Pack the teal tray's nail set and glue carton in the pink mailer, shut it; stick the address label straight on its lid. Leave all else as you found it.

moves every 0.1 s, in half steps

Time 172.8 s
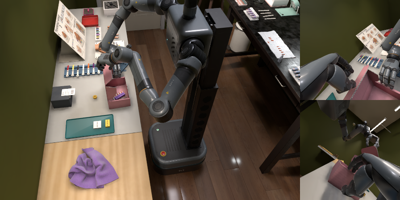C549 R452789555512568427512426433050t517514623i527580624m506580624r484580621e475700626 L443737518491597525593517468022t516472624i525433627m506434626r486436622e515712422

L453498506503504490500i501486498m500486499r499488499
Ri500500501 L451500506503506490500i501493499m500495499r499493499
L466512504502504492500t501502500
L485522502501502496500t501500500i500501499r500497500
L498524501t501499500
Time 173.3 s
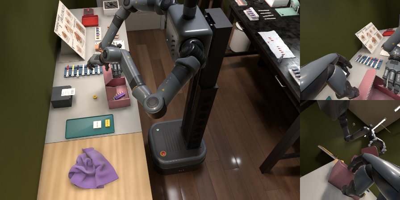C549 R452789555512568427512426433050t517514623i527580625m506580624r484580621e475700626 L434738519500596527593510464062t516492623i527414625m506415625r484415621e510711426

Ri500501500 L503520503
L515520504
L527520507
L533520507501500498500
L535522507e516508494
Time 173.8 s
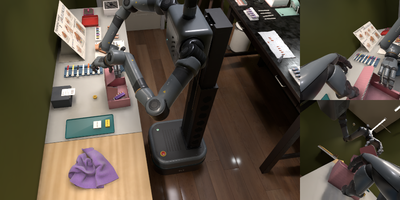C549 R452789555512568427512426433050t517514623i527580625m506580624r484580621e475700626 L439744521500596527593510464060t517491623i527416624m506415625r484415621e513714425

L535522509
Rm500484498 L535524509
L533526509
Ri500499500 L531530508501500498500t500501500
L525536507501500496500
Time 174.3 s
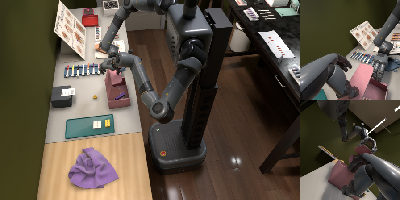C549 R452789555512568427512426433050t517514623i527580625m506580625r484580621e475700626 L449750523501596527593509464059t517491623i527415624m506415625r484415621e518718424

L519538505501500496500t500502500
Rm500485497 L512544503501500496500
L502546501501500496500
L494546500
Rm500485496 L490546499499500502500
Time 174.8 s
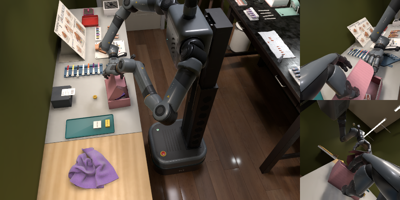C549 R452789555512568427512426433050t517514623i527580625m506580625r484580621e475700626 L452761524504596527593507464062t518493623i527415624m506415625r484415621e521723425

L498546499497500510500
L508544500497498518500
L514542504496498524500t498498501
L514540504495500528500t497497501e545538510
L510532503495500526500
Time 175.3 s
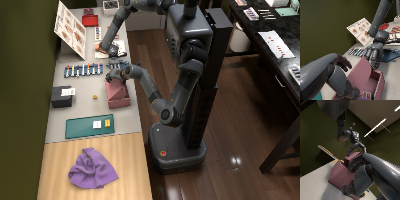C549 R452789555512568427512426433049t517514623i527580625m506580624r484580621e475700626 L455771524489596524591520464063t518495624i527415624m506415625r484415621e530732427

L506524502497500520500t497495500
Ri500500499 L502516501497500512500t499498500i500503500m500501500r500504500
Lt500493500i500506500m500503500r501506500
Rm500486497 Lt501489499i499509500m500504499
Lt501490499i499507500
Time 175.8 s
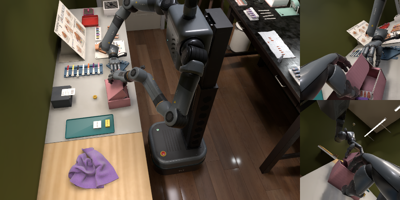C549 R452789555512568427512426433049t517514623i527580624m506580624r484580621e475700626 L457774525479595522589528463059t517492624i527417624m506417624r484420621e535735428

Ri500500501 Lt500494500m500502500r500503500
Rm500486498 Lt500498500i500505500
hold
L497508497t499500500i500503500m500499500
L503516495499500504500t499501500
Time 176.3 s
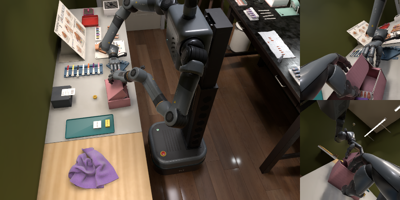C549 R452789555512568427512426433050t517514623i527580625m506580624r484580621e475700626 L456774525479595522589528463056t518490624i527417624m506419624r485423621e535736428

L512524495498500506500t499501500i500502500
L517524496499500498500t499501500m500499500
R499510502 L517520498501500488500
R498496508 L515514500504500476500
R492482516 L512512501505502466500t498497500m500502500
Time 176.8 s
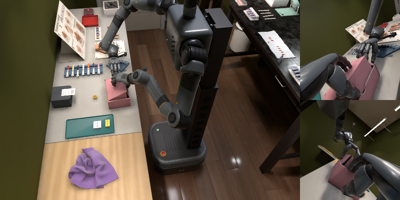C549 R452789555512568428511427433049t517514623i527580625m506579625r484580621e475699627 L461779525482596523590525464063t518494624i527415624m506415624r485423621e538736428

R477466525 L508512502505502464500t499494500i500506500
R468456527m500508501 L505514503506502469500t500496500i500503500e463474492
R474464522m500512502 L506516502505500474500i500502500m500502500r500502500
R482478514m500512502 L504516501503500482500r500504500
R492490506 Lt500502500i501495500m500497500r499493500
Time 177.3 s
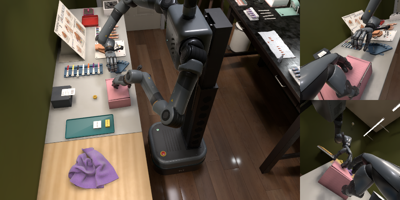C549 R446780562512569429511428431048t517514623i527580625m506577624r484580621e476692629 L464782525509595528593501464054t517490624i526421624m506418624r485422621e530731426

L500506500501500496500t500502500r499491500
Lr499490500
Li500498500r499491500
L498502499
L498500499r499494500
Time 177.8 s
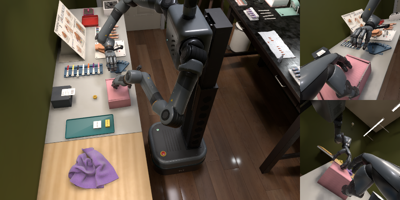C549 R445779562512569429511428432049t517514623i527580625m506580625r484580621e476692629 L464782525511595529593500464060t517491624i527416624m506415624r484414621e530731426

hold
R500500500
Lr500499500
Lr500500501
L496490499499500502500t500496500i499505500m500505500r500505501
L488470499499498504500t500490500i499511500m500510500r501511500
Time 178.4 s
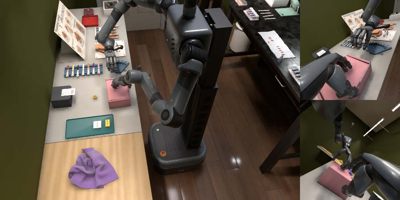C549 R445779562512569429511428432049t517514623i527580625m506580625r484580621e476692630 L463782525510595529593501464059t517491624i527416625m506416624r484412621e530731426

L469462498497492510500t500489500i499512500m500512500r501511500
L439476495495484519500t500490500i499510500m500510500r501512500
L418494491493478527500t500496500i500505500m500505500r501507500
L410502489492476529500t500498500m500503500r500505500e488532538
R501500498502502501500 L410502489490476530500t500497500i500501500r500504500e485530544
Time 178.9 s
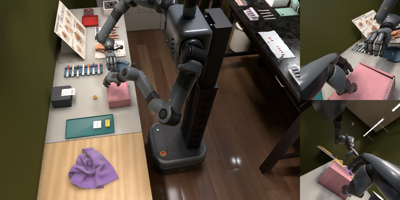C549 R445779562512569429511428432049t517514623i527580625m506580625r484580621e476692630 L446777523489597524596516478034t517480624i526429625m506429624r485427621e527735432

R504500493508508500500 L409504491490476530500t500497499i500502500e484530547
R510500486513514497500 L409504491492476531500t500498500i500501500e484530554
R514500479519520497500 L409504491492476531500t500499500e482528555
R517498475523524498500 L409504491492476531500i500499500e478524560
R517500475525524498500 L409504493492476531500e473518563
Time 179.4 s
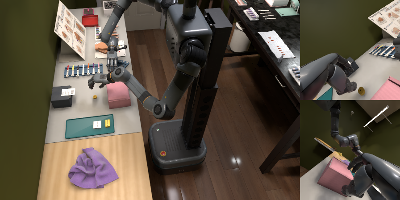C549 R448780558503579438499438421049t517514623i527580625m506580625r484580621e478684634 L421778519460591510591540496030t517477624i526431625m506430624r485430621e521742446

R515500475523524498500 L409504493492476531500e467512564
R515500475524526496500 L409506493492476531500e460504566
R515500475523526498500 L419506493492478529500
R515500473525524498500 L437504496494484523500
R517500473525524498500 L461502498496490514500
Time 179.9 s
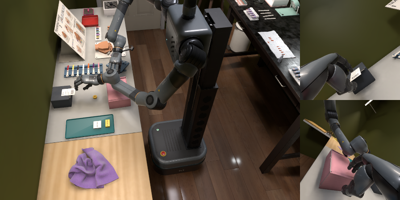C549 R451781552494590456480456413049t517514623i527580625m506580625r484580621e482677637 L399779517440580494579561509031t517477624i526430625m506430624r485430621e512743462

R515500473523524498500 L482500497498496506500
R514500477521522497500
R511500482517516498500
R507500489511510499500
hold
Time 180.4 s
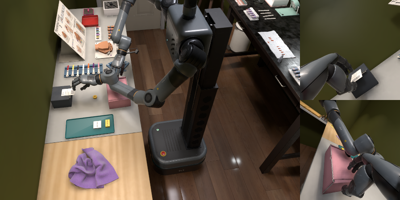C549 R454781547490597476462474411049t517514623i527580625m506580625r484580621e485679640 L396779516437577492576564510031t517477624i526430625m506430624r485430621e510742464

hold
hold
hold
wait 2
R502500499 L502500499
hold
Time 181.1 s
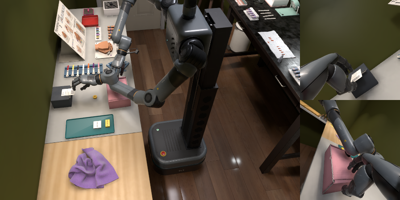C549 R454781547490597476462474411049t517514623i527580625m506580625r484580621e485680640 L396779516437577492576564510031t517477624i526430625m506430624r485430621e510742464

hold
hold
R500508500 L488512497501500496500
R500518500 L475524493500500494500
R502522501 L469526494500500494500
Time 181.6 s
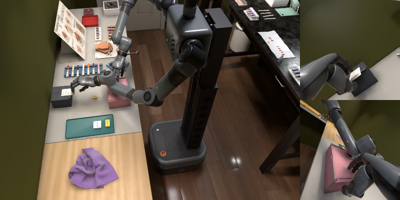C549 R455783547490597476461474411049t517514623i527580625m506580625r484580621e485682640 L393781515438578492578562510031t517477624i526430625m506430624r485430621e509741466

R500520500 L468520496502500494500
L472512495
R502508501 L478506496
Rm500501501
hold
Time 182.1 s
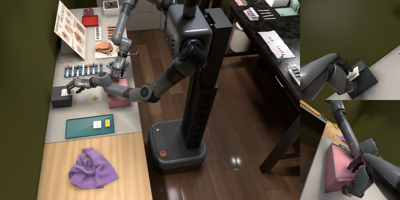C549 R455784546489596476462473412049t517514623i527580625m506579624r484580621e485685641 L387785514441580492579560511031t517477624i526430625m506430624r485430621e505739470

L498500499
hold
Rm500501502
Lt500497500i500502500m500502500r500503500
Rm500502502 Lt500494500i500505500m500505500r500506500
hold
Lt500495500i500505500m500505500r501506500
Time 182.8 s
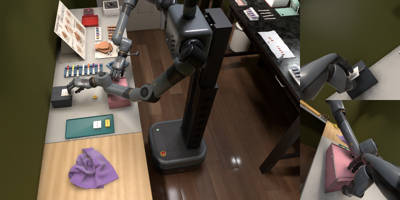C549 R455784547489596475462473412049t517514623i527580625m506579624r484580621e486685641 L387784514440580492579560511021t517472624i525434625m506434624r486435621e505739470

Lt500495500i500505500m500505500r501506500
Li500505500m500505500r501506500
Lt500495500i500505500m500505500r501506500
Lt500495500i500505500m500505500r501506500
Rm500503502 Lt500495500i500505500m500505500r501506500
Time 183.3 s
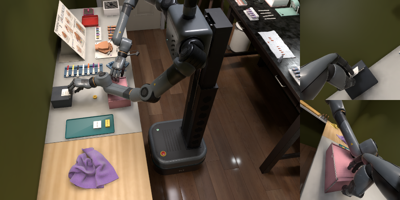C549 R455784547489596475462473412049t517514623i527580625m506579624r484580621e486685641 L387784514440580492579560511007t517465624i525441625m506442625r487444621e505739470

Lt500495500i500505500m500505500r500505499
Lt500494500i499505500m500501500
R500508500 Lt500498499i500502499m500501499r500503500
Lt501489496i500506498m500504498r500501499
Lt502479491i499511495m500507497r500503499
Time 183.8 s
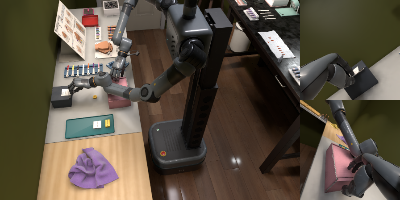C549 R455784547489596475462473412050t517514623i527580625m506580625r484580621e486685641 L387784514440580492579560511002t517463624i524444625m506443625r487447621e505739470

Rm500503501 Lt503473487i499515493m500509496r500505498
Lt503477489r500505498
Lt503478490i499516493m500509496r500506497
Lt503479491
Rm500503501
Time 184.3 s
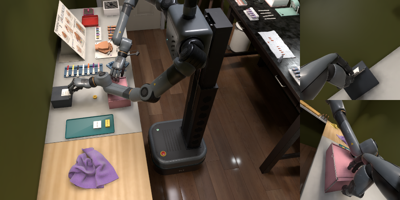C549 R455784547489596475462473412050t517514623i527580625m506580625r484580621e486684641 L387784514440579492579561511000t517458622i524445624m506444624r487447621e505739470

Lr500505498
hold
hold
L501504498
L498490499
L496472499
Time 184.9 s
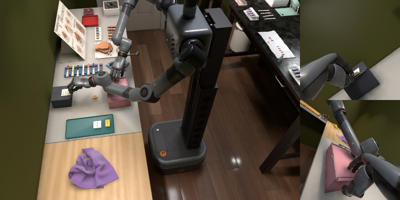C549 R455784547489596475462473412050t517514623i527580625m506580624r484580621e486684641 L387783514440580492579560511000t517457622i524445624m506445624r487448620e505739470

L494456498
L493448496e492490483
L490444497t503484493i499513494r500499501
L494444498t503489496i499510496m500507497
L518450501501498498500
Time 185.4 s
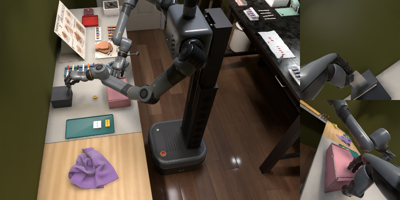C549 R455784547489596475462473412050t517514623i527580625m506580624r484580621e486684641 L385767514440580492579560511000t517457622i524446624m506444625r487451620e504737466

Rm500503502 L547460502m500507496
L575478505499496496500t503487494i499511495r500501500
L593496508500494494500t503484493i499512495m500508496e546530475
L599504509502494494500t503482492i499514494e550530476
L601506510502494494500t504481491i499514493m500509495r500502499e553530481
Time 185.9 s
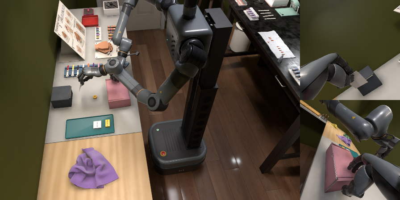C549 R455784547489596475462473412050t517514623i527580625m506580625r484580621e486684641 L408764517444582491581557514000t517457622i524446624m506445624r487451620e514743459

L601506510502494494500t504480491i499515493e553528487
L601506510502494494500e554526491
L601506510500494494500e553524493
L600506512500494494500e552522497
Rm500503501 L598506511502494494500e554520500
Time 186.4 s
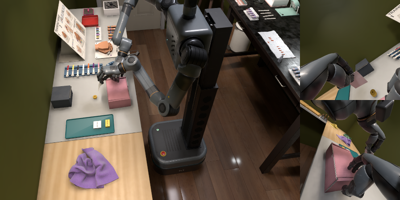C549 R455784547489596475462473412050t517514623i527580625m506580625r484580621e486684641 L436765520449585489583552519000t517457622i524447624m506445624r487453619e529750456

L593506508502494494500e552518499
L577504507499494496500e541514500
L554504506499496496500e526508503
L526504503501498498500
L506504500t503484493i499513494m500509496
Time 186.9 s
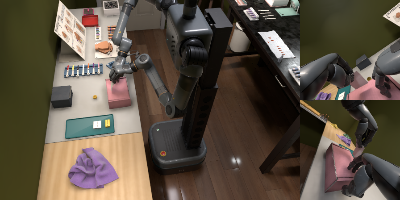C549 R455784547489596475462473412050t517514623i527580625m506580625r484580621e486684641 L451765521451586488584550521000t517457622i524447624m506445624r487453619e538753455

Rm500502501 Lt503489496i499510496m500507497r500499501
hold
hold
hold
L502510501502498501500
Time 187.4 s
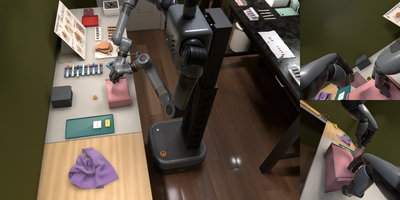C549 R455784547489596475462473412050t517514623i527580625m506580624r484580621e486684641 L451766521451586488584550522000t517458622i524447624m506445624r487452620e538753456

L504520501502496501500
L504526501502494501500
L506526500502494501500
L508524500502496501500
L510524501502496501500
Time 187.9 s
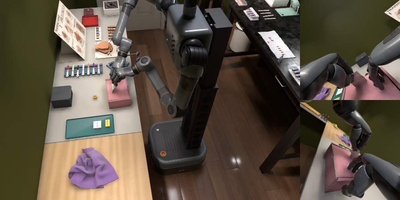C549 R455784547489596475462473412050t517514623i527580625m506580624r484580621e486684641 L453771522451586487582550526000t517458622i524446624m506445624r487452620e541754457

L510522501
L512520503
L514520504501500498500
L516522502
L514522502
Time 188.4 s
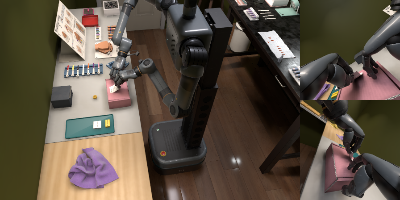C549 R455784547489596475462473412050t517514623i527580625m506580624r484580621e486684641 L457778523452587487582550527000t517458622i524447624m506445624r487452620e544755457

L514520502
L512520501
L510518503
L506512502
hold
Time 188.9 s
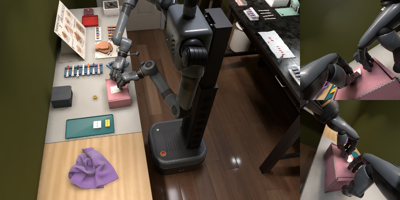C549 R455784547489596475462473412050t517514623i527580625m506580624r484580621e486684641 L460782523452587487582550527000t517458622i524447624m506445624r487452620e546755457

hold
hold
Rm500502502 L496500499502500492500t501494498i500506498m500504498e494500498
L494500498504500485500t501500500i500501500m500501500e493500502
L492498498506500477500t500501500i500499500m500499500r500499500
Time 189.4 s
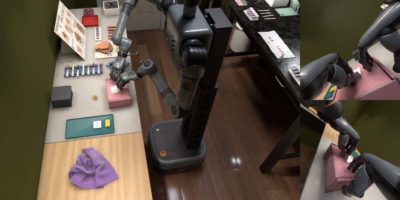C549 R455784547489596475462473412050t517514623i527580625m506580625r484580621e486684641 L460782523457589488585545528000t517458623i524446624m506445625r487452620e545755457

L490498497508500471500t500502500i500498500m500498500r500498500
L488498499508502469500t500502500i500497500m500497500r500497500
L488500499509502467500t500503500i500497500m500497500r500496500
L486500498510500468500t500510500i501491500m500492500r499487501
Rm500503501 L488500499510500470500t500517500i501488500m500489500r498483501e478502521
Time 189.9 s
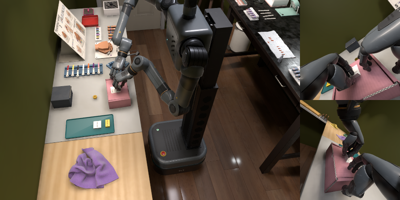C549 R455784547489596475462473412050t517514623i527580625m506580625r484580621e486684641 L458782523487599497594514530010t516465623i525439624m506439625r486443621e543756462

L488500499508500469500t501518500e474500520
L488500499509502467500t502515500r499492500e472498522
L488504499508502469500t502509500e465494514
Rm500503501 L488508499508500471500r500498500e460490502
L490510499506500477500t503502501e464488497
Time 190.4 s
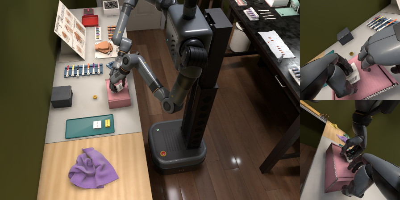C549 R455784547489596475462473412050t517514623i527580625m506580625r484580621e486684641 L456783523512599504595487530034t517482623i525432624m506431625r485431621e535755466

L492510500504500485500t501496501i500501500m500501500r500504500e474490495
L497508497502500492500t500488499i500504499m500502499r501506500e487494495
Lt500482497i500506499m500503499
Lt500483497i499507499m500504499
Lt500490498
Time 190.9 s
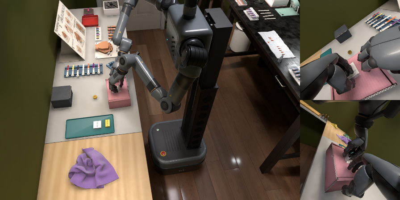C549 R455784547489596475462473412050t517514623i527580625m506581625r484580621e486685641 L456784523520598506593479529012t518466621i525438623m506435623r486437621e531753465

Lt499511502i501490501m500493501r499491500
L500504500t499524503i502483501m500486501r499487500
Rm500502501 L502502501499500502500t499533502i502479501m500482501r498482500
L502502501499500504500t499534499i503473501m500482502r499487501
L504506501499500504500t500533496i503469499m500476500r498482500
